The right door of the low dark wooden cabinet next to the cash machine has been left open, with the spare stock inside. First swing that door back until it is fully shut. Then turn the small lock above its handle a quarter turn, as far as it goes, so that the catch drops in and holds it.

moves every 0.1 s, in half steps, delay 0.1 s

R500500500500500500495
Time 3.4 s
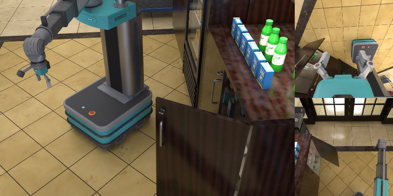C538 R372714553499600500425499567070e377665577

R510500497499498498500
R524500490499496492490
R548498478501490485500
R572496468503486476493
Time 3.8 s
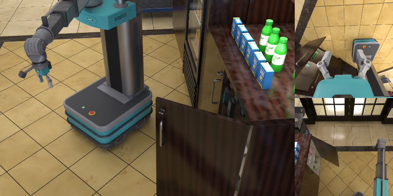C538 R378714550505600500423504564060e379665575

R591494464501482470500
R600490464500480468493
R602486465500480468500
R601484468502480466493
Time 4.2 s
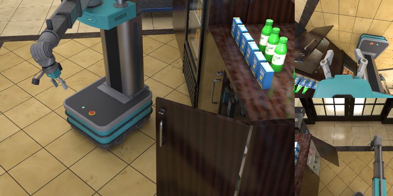C538 R402712541530595504417524551050e388665565

R600480470500478466500
R598476473500478466492
R599472474500480466500
R597470475500480466500
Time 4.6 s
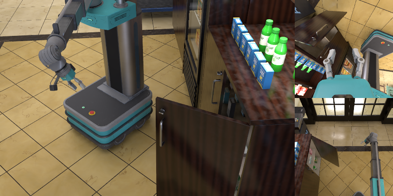C538 R421708536549586510418542539040e398666556

R596468480500480468500
R595466482500480466500
R593464483498480467500
R591462483498480467500
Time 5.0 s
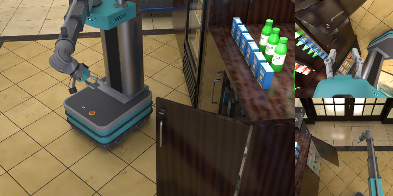C538 R442701532566572519426561526040e409665548

R588458486498480467500
R585458490498480467500
R585456490498480467500
R583454490499480465500
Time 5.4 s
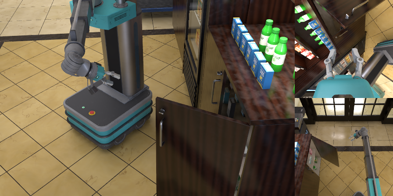C538 R461692529578555529440578515040e421665540

R580452493499482465500
R578452494497482465500
R576452494498482467500
R572452494498484467500
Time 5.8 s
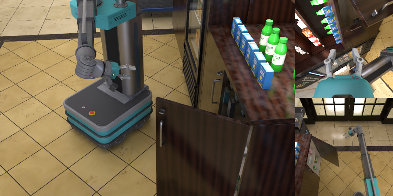C538 R478682527585534540460591506040e433665533

R568450497497484465500
R566448498499484465500
R565450498500484466500
R561452499498484467500
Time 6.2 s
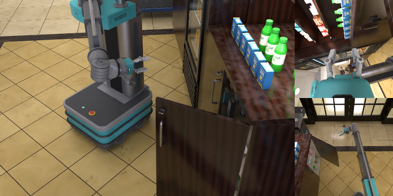C538 R493672527586513550484599502040e447665527

R548460499497488472500
R531472498500492481500
R515484500501496489500
R506494500
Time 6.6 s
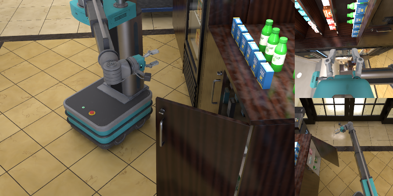C538 R501666526583500556500600500040e455665523

hold
hold
hold
R500502500
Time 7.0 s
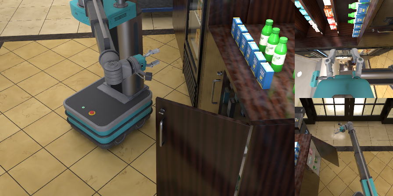C538 R501665526583500556500600500040e455665523

R500508500
R500516500e498516501
R500524500e498524501
R500532500e498532501
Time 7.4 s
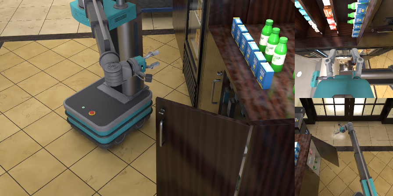C538 R501669526583500556500600500040e455669523

R500538500e500538500
R500546500e500542500
R500552500e500544500
R500556500e500544500
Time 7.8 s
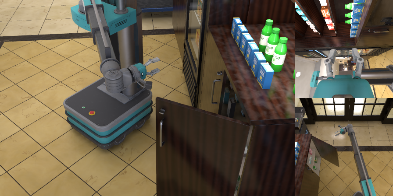C538 R501678526583501556499600500040e455678523

R500552500e500544500
R500550500e498544501
R500552500e500544500
R500552500e498544501
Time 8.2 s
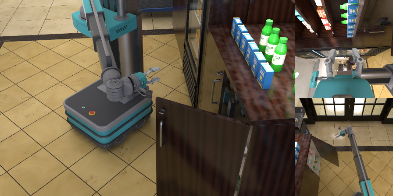C538 R501689526583502556498600499040e455688523

R500550500e498544501
R500548500e498544501
R500548500e499544503
R500550500e499544503
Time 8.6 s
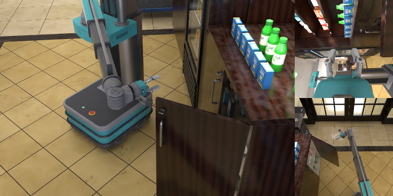C538 R501699526583502556499600499040e455698523

R500550500e499544503
R500550500e499544503
R501550502e499544503
R501550502e499544503
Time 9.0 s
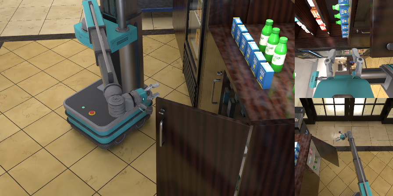C538 R501710526583502556498600499040e455708523

R500550500e500544500
R500550500e500544500
R500548500e498544501
R500550500e500544500
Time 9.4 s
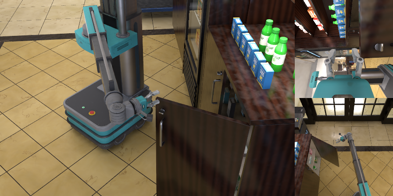C538 R501719526583502556499600499040e455718523

R500550500e500544500
R500550500e498544501
R500548500e498544501
R500548500e498544501
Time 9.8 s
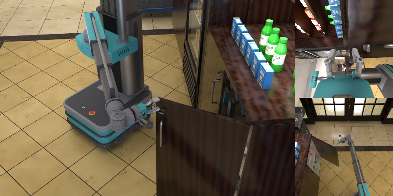C538 R501729526583502556499600499040e455728523

R500550500e498544501
R500550500e498544501
R500548500e498544501
R500544500e498544501
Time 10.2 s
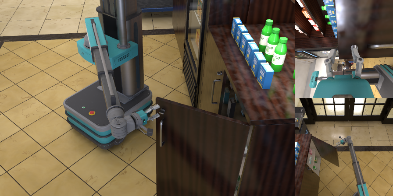C538 R501739526583502556499600499040e455738523

R500536500e498542501
R500526500e498532501
R500516500e499518503
hold
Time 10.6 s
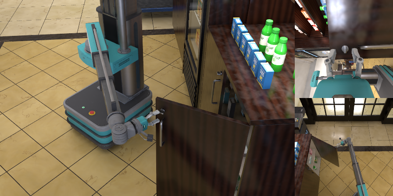C538 R501745526583500556500600500040e455745523

R500502500
hold
hold
R506500511
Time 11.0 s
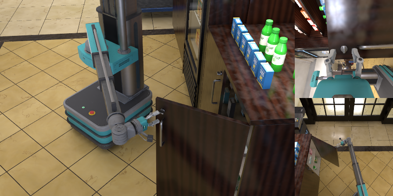C538 R501745526583500556500600500040e455745523

R510500524
R515500533
R517500534
R518500536
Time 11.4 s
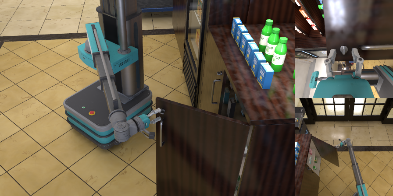C538 R504745532583500556500600500040e457745529

R516500537
R519500538500504500500
R524500543500506500500
R529500552500508500500
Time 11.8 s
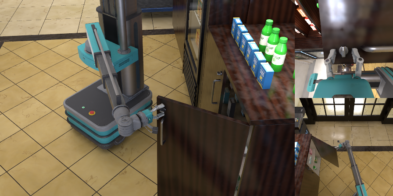C538 R508745541584500554500600500040e461745539

R535500558500510500500
R544500566500512500500
R552500571500514500500
R559500571500514500500
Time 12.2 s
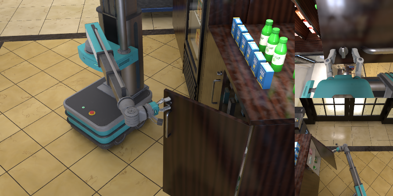C538 R518745555589501546500600500040e467745556

R562500568500514500500
R565500565502514499500
R566500561502514499500
R571500557500514500500
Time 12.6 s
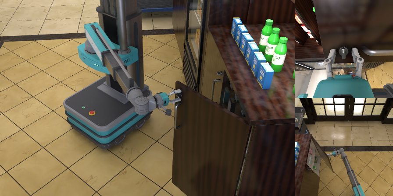C538 R532745569593500537500600500040e477745574

R574500554500514500500
R577498551500514500500
R580498546500514500500
R581500541500514500500
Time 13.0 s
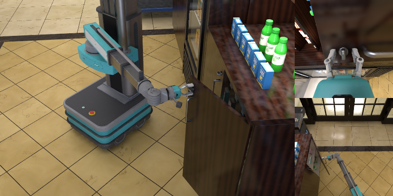C538 R549745580596500527500600500040e490745589

R582500539500514500500
R579500531500512500500
R576500526500512500500
R567500518500512500500
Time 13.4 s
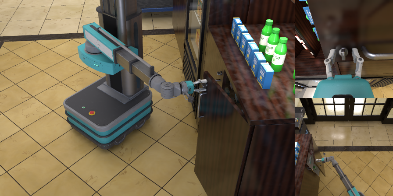C538 R569745588599500516500600500040e504745599

R555498516500510500500
R547500510500506500500
R540500508500506500500
R533500506500506500500
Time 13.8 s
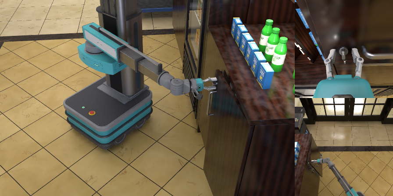C538 R578745590599500511500600500040e514745604

R527498504500504500500
R524500503500504500500
R520500502
R516498503500502500500
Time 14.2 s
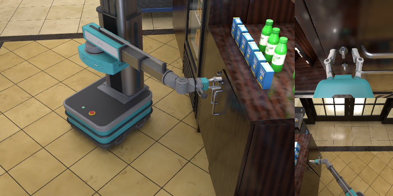C538 R584745591600500508500600500040e518745606

R513498502
hold
R502500499
hold
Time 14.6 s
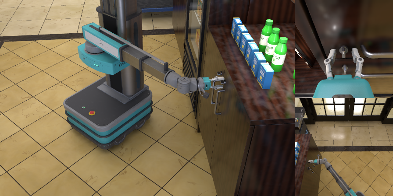C538 R585745591600500508500600500040e520745606

hold
R496498501500504500500
R492498501500504500460
R492498501500502500500
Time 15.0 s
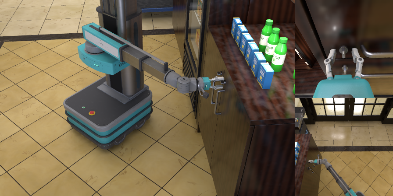C538 R585745591600500506500600500040e519745607

hold
hold
hold
hold
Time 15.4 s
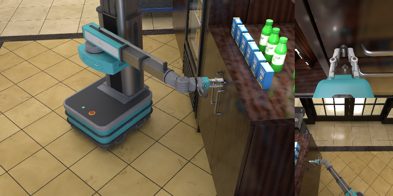C538 R584745591600499506501600500011e519745607

hold
hold
hold
hold
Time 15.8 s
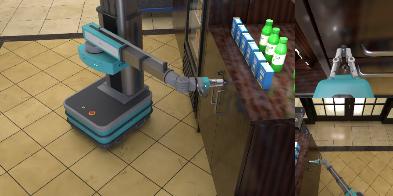C538 R584745591600499506501600500008e519745607

hold
hold
R500500500477500499500
R500500500449502498500
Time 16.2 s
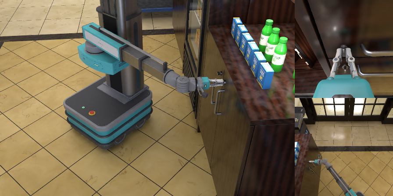C538 R584745591600499506501600493008e519745607

R500500500425502497500
R500500500411502497500
R500500500404502495500
R500500500404500495500
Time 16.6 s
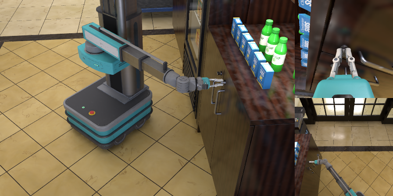C538 R584745591600500505503577436008e519745607

R500500500408500494500
R500502500410500495500
R500502500423500495500
R500502500440502496500
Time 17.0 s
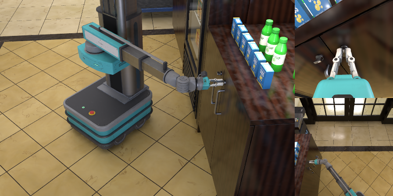C538 R584745591600500506506522403008e519745607

R500502500457502497500
R500502500472500498500
R499502498485500500500
hold
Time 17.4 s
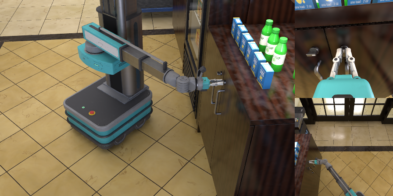C538 R584745591600499505505499400008e519745607

hold
R500500500500500500500
hold
hold
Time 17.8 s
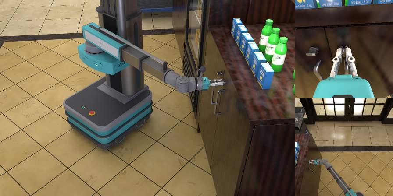C538 R584745591600499505505499400008e519745607

hold
R500500500500500500510
R500500500500500500506
hold
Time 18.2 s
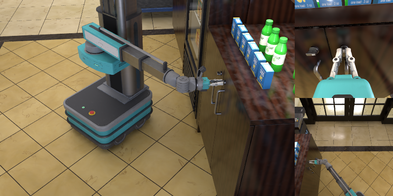C538 R584745591600499505505499400014e519745607

hold
R499500498500500500526
R496500499
R485500499500500500540
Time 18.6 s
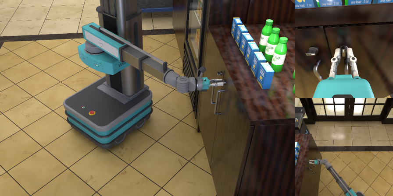C538 R584745591600499505505499400020e518745607

R466500498500500500539
R446500496500500500540
R427500496500500500534
R417500495
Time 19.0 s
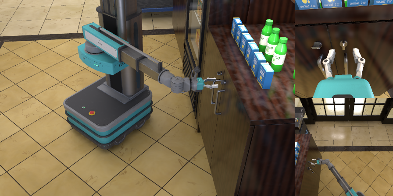C538 R573745590600500505505499400053e508745607

R416500493
R425500495
R442500497
R461500498
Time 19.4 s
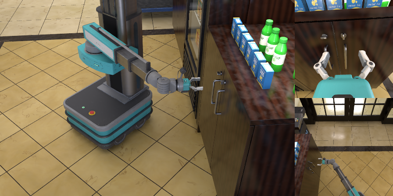C538 R556745590600500505505499400070e493745608

R483500499
R496500499
hold
hold
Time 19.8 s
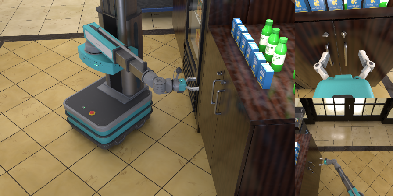C538 R554745589600500505505499400070e491745607

hold
hold
hold
hold
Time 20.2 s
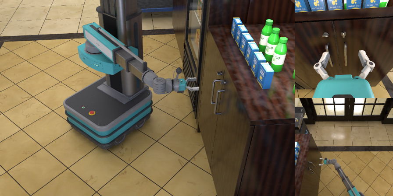C538 R554745589600500505505499400070e491745607

hold
hold
hold
hold
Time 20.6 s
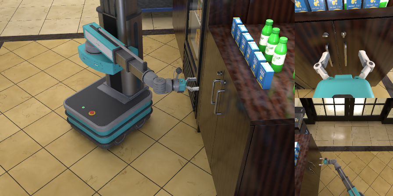C538 R554745589600500505505499400070e491745607

hold
hold
hold
hold
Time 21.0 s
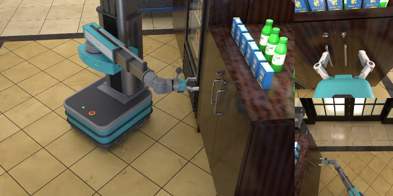C538 R554745589600500505505499400070e491745607

hold
hold
hold
hold
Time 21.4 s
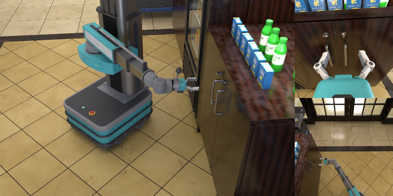C538 R554745589600500505505499400070e491745607

done
